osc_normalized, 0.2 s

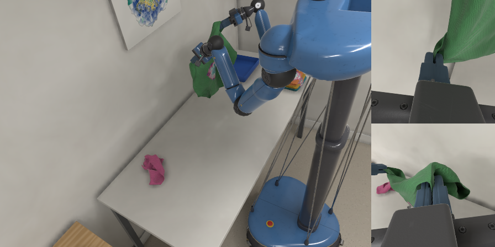R 576 -267 1386, 77 53 -36, 57 -82 -1, 6. L 615 -35 1302, 75 -17 -64, -65 -1 -76, 2. Base. Camera -181 1037 2086, 49 -55 -68, -83 -54 -16

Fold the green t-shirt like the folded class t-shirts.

[0.170, 0.045, -0.063, -0.020, 0.032, -0.068, 1.00, 0.134, 0.095, 0.017, 0.005, -0.027, 0.013, 0.99, 0.000, 0.000, 0.000]
